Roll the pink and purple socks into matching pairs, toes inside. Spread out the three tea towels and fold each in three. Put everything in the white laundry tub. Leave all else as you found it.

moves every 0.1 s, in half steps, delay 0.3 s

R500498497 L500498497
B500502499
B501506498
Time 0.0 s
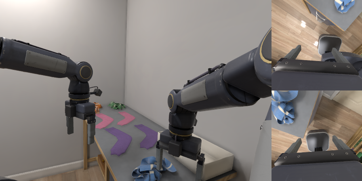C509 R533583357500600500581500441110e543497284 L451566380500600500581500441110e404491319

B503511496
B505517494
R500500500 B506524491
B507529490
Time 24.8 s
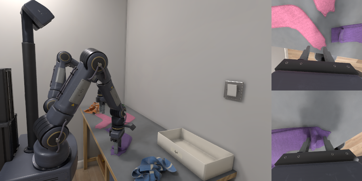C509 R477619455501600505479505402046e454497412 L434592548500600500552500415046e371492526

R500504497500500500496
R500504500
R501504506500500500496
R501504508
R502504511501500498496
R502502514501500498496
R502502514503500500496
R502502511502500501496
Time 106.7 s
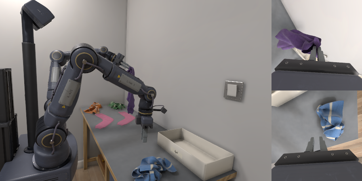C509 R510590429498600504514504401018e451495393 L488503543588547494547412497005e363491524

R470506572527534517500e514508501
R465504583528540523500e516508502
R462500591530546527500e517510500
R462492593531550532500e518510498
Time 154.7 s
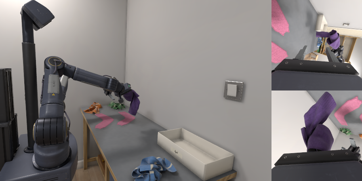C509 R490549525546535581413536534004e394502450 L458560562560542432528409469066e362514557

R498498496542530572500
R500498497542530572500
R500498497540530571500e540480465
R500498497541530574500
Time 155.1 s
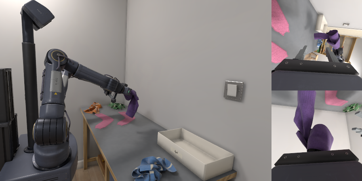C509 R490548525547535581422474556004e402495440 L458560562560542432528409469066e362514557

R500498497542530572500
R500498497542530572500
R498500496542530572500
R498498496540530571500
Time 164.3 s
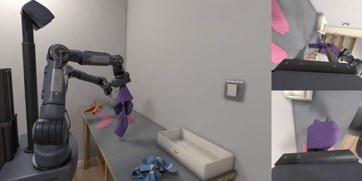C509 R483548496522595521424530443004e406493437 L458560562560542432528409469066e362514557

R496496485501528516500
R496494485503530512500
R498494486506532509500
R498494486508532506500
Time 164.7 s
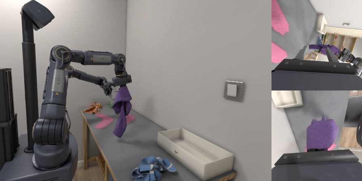C509 R482548493515597517410520461004e408494439 L458560562560542432528409469066e362514557

R499494487506532505500
R499492487506532505500
R499494487508532503500
R501494488508532503500
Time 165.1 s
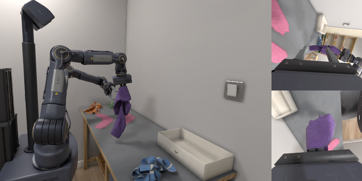C509 R482547491514597518403517485004e407494439 L458560562560542432528409469066e362514557

R500492490508532503500
R501492488509532504500
R499494487509532504500e487506508
R499494487506532505500
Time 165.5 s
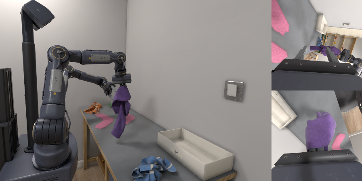C509 R482545489516597520401514509004e404494439 L458560562560542432528409469066e362514557

R500492490506532505500
R501492488508532503500
R501492488508532503500
R500494490506528505500
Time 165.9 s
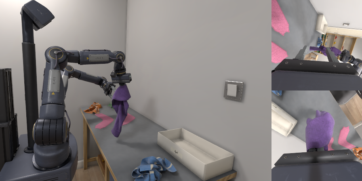C509 R482544487517596521406509534004e402495440 L458560562560542432528409469066e362515557

R501494491506526505500
R500494493506520502500
R500496493504514501500
R501498496502508501500
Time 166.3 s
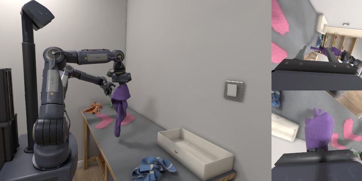C509 R482543485519596522416504554004e400496441 L458560562560542432528409469066e362515557

hold
hold
hold
hold
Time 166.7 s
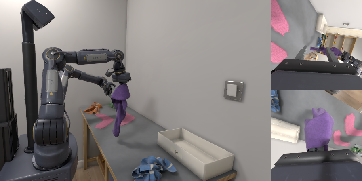C509 R483543485520595523420503560004e399496441 L458560562560542432528409469066e362515557

hold
hold
hold
hold
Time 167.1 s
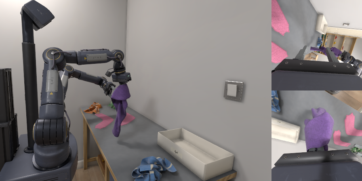C509 R483543485520595523420503559004e399496441 L458560562560542432528409469066e362515557

hold
hold
hold
hold
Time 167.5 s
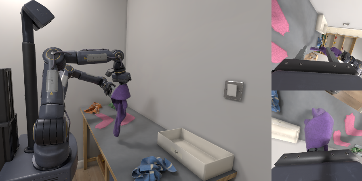C509 R483543485520595523420503559004e399496441 L458560562560542432528409469066e362515557

R501496506503500500500
R504492518505500496500
R511490533509498494500
R516488546513498492500
R520486554514498491500
R521486557515498489500
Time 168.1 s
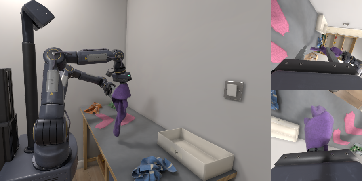C509 R484541489522594526419503559004e400496442 L458560562560542432528409469066e362515557

R522488558515498489500
R522490558515498489500
R522492558517498490500
R522494555517498490500
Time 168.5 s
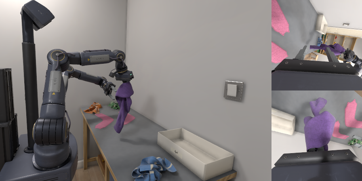C509 R489539502528589536418503558004e403498446 L458560562560542432528409469066e362515557

R523494554515498489500
R523494556515498489500
R528498557514498491500e521518530
R529500558513500492500e527522534
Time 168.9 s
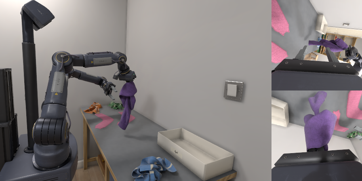C509 R494538515534582546417503556004e406500450 L458560562560542432528409469066e362514557

R532504562512500494500e531526535
R532506565512500494500e537528534
R535510567512500494500e540532534
R535512565512500494500e540534534
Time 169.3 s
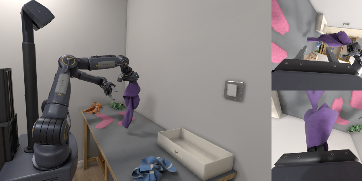C509 R500538529538575554417502556004e411504456 L458560562560542432528409469066e362514557

R534516562513500492500e538534533
R532516555513498492500e534532527
R526520546514498495500e528530523
R521520535512500494500
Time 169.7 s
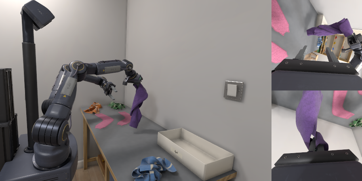C509 R508541543542568560417502556004e420512463 L458560562560542432528409469066e362514557

R514522525512502494500
R509522511509502494500
R506530495505502496500
R507538483503504500500
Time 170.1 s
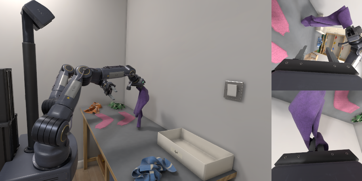C509 R514546553544561566417500556004e424517467 L458560562560542432528409469066e362514556

R510544473502506501500
R515550466500506500500
R516556460500506500500
R519556457500508500500
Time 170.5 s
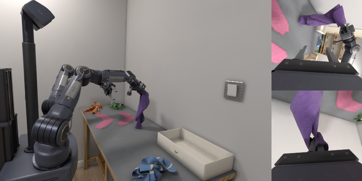C509 R516555550547559566418500558004e423516467 L458560562560542432528409469066e362514556

R519554457500508500500e508498499
R516550460500506500500e511500498
R514550461499508502500
R515548459499508502500
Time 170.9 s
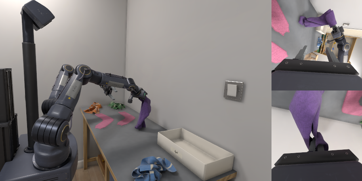C509 R520567542550558564421500562004e424515466 L458560562560542432528409469066e362514557

R512544459499508502500
R512544457499510502500
R512544457499510502500
R510544458499508502500
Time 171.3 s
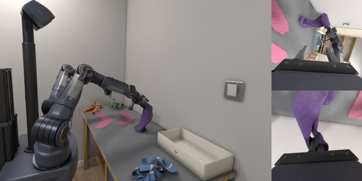C509 R523578534553559561425500566004e428513464 L458560562560542432528409469066e362514557

R511546454499508502500e521500495
R511544454499508502500e513506502
R511544454497510500500
R513544455497510500500
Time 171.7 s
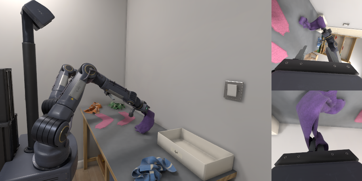C509 R526588525556560556429500571004e432512462 L458560562560542432528409469066e362514557

R514542456499508502500
R514542456498508503500
R516542455496508505500
R516542455496508505500
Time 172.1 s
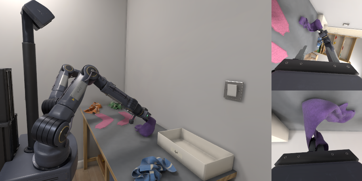C509 R528598516559562552434500575004e433516464 L458560562560542432528409469066e362514557

R516540455496508505500
R514532461498508503500
R509524470499506502500
R505516479499504502500
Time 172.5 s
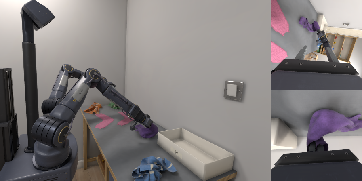C509 R533608505560566546439500579004e437520467 L458560562560542432528409469066e362514557

R504506488
hold
hold
hold
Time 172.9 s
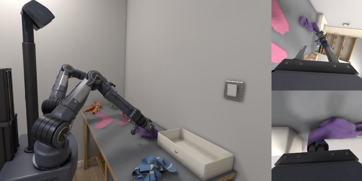C509 R534611502560567544441500580004e439522468 L458560562560542432528409469066e362514557

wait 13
L508504496504500501495
L519512494510502503500
L534524490517502507500
L547534487523502509500
L555538485527502510500
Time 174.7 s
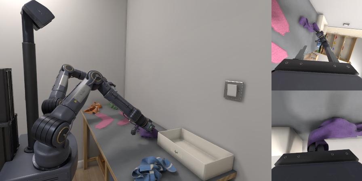C509 R534611502560567544441500580004e439522467 L459561562560544433528410467066e363514557

L558540488529502511500
L559540486531502512500
L561542485531502512500
L561540487531502512500
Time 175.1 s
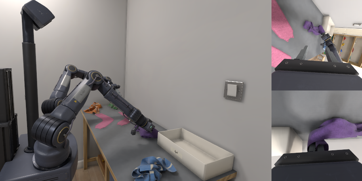C509 R534611502560567544441500580004e439522468 L470569560555559440533419451061e373515557

L561540487531502512500
L559540486531502512500
L559540486531502512500
L560538489529502511500
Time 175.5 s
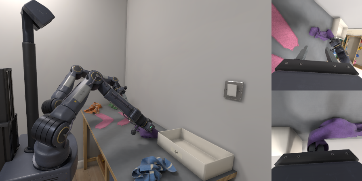C509 R534611502560567544441500580004e439522468 L483578557547575454539436434061e386516555

L560538489529502511500
L558538488531502512500
L558536488532502511500
L555534488527502510500
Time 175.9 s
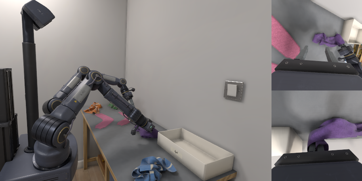C509 R534611502560567544441500580004e438522468 L497587555539588472543456421061e403518550

L550532489525502510500
L536522494520502507500
L525514493515502503500e533522485
Re500506503 L510506497e515514496
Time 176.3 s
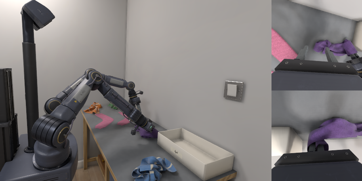C509 R534611502560567544441500580004e438522468 L510596553531595491544477413061e418523542

hold
hold
R498500499
hold
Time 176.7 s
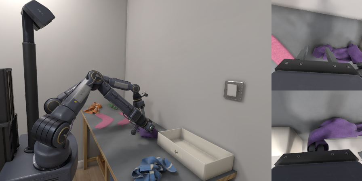C509 R534611502560567544441500580004e438522468 L514599552528596499544486411061e422525540

hold
hold
L492510487500502507483
L483524475501506516500
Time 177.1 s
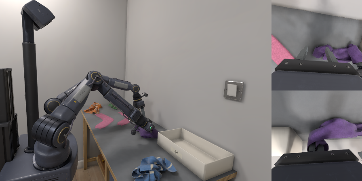C509 R534611502560567544441500580004e438523468 L514599552528596499543486411061e422525540

L481536469503510520500
L478544469504512522500
L482552474502514524500
L488550482502512521500
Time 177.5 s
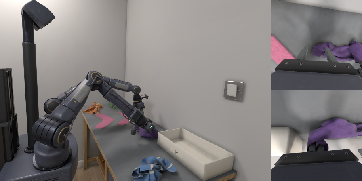C509 R534611502560567544441500580004e438523468 L511605547517599499540492409050e425527538

L493544490504508515500
L495536496505506511500
L497520498502504504500
hold
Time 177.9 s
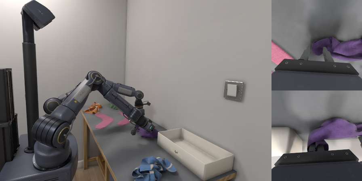C509 R534611502560567544441500580004e438523468 L509615544503600500534499406044e432534535

hold
hold
hold
hold
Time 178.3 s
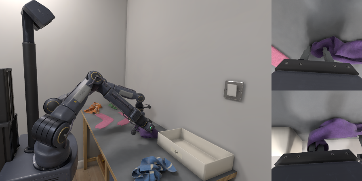C509 R534611502560567544441500580004e438523468 L509618544502600500532500405044e433536534

L498500499
L498502499
L498504499
L498506499
L498506499
L500504497
L500504497
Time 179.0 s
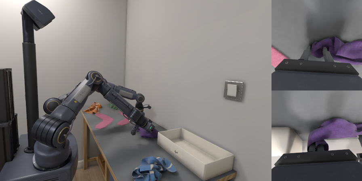C509 R534611502560567544441500580004e438523468 L509619544502600500532500405044e433536534

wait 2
L498502499502500501460
L498502499502500501460
L500502497500500500460
L498502499500500500460
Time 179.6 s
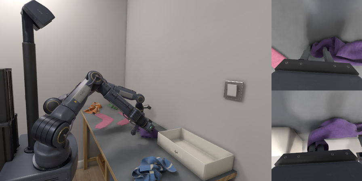C509 R534611502560567544441500580004e438523468 L509619544502600501532500405044e434536534

hold
L497504500
hold
hold
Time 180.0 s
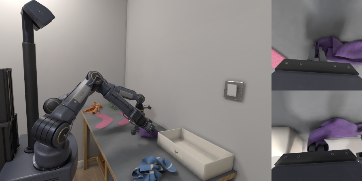C509 R534611502560567544441500580004e438523468 L509619544502600500532500405004e434536534

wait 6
R498506499500500500510
R498512499500500500508
R500510497
hold
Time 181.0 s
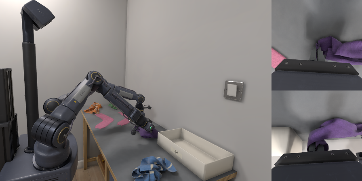C509 R534612502560567544440500580004e438523468 L509619544502600500532500405004e434537534

hold
hold
hold
hold
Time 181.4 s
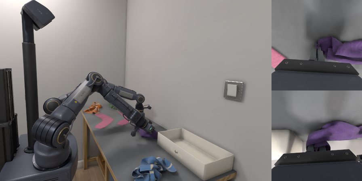C509 R534613502560567544441500580012e438524469 L509619544502600500532500405004e434537534

hold
R500498500
R499498502
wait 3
R490492493
R481482486
R469472478
R464466471
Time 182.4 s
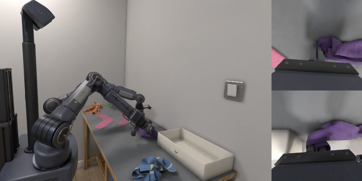C509 R534613502560567544441500580012e438524469 L509619544502600500532500405004e434537534

R462460470e467462481
R462460470e465460477
R462460470e468460472
R464460471e470460466
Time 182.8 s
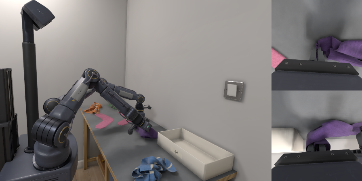C509 R527607497560567544441500580012e431516466 L509619544502600500532500405004e434536534

R470466476e475466470
R479478485
R489486492
hold
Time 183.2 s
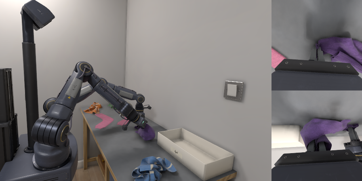C509 R519598491560566544440500580012e424508459 L509619544502600500532500405004e434537534

hold
hold
hold
hold
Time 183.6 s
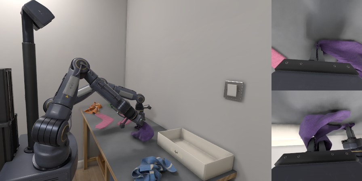C509 R517596489560567544441500580012e422506457 L509619544502600500532500405004e434537534

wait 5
L496496502500500500500
L495484504497498500500
L492464504493498500500
L491448506490498497500
L490438507488496496500
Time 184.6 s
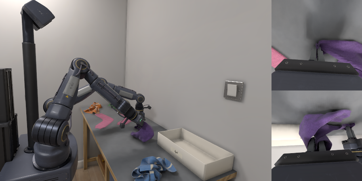C509 R517596490560567544441500580012e422506457 L509618544502600499533499405003e433536535

L489438509488494496500
L487434508486494495500
L484438508486496495500
L482438512485494494500
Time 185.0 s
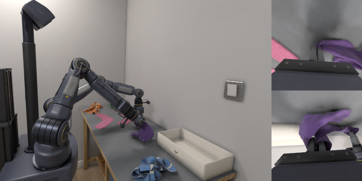C509 R517596490560567544441500580012e422506457 L507606546504600491535490407003e429531537

L477438511485492494500
L473440513485492494500
L472438512485494494500
L469438512486494492500
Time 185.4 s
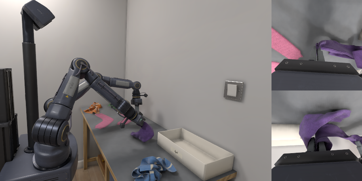C509 R517596490560567544441500580012e422506457 L503592549509598481539479410003e422526541

L467440511486492492500
L467440508485492494500
L468440507485492494500
L470442501486492492500
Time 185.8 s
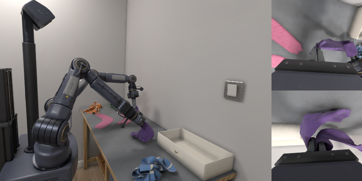C509 R517596490560567544441500580012e422506457 L497579552516594471542467415003e413520545

L470438498484492491500
L472438494486494492500
L475438490486494492500
L476440485484492491500
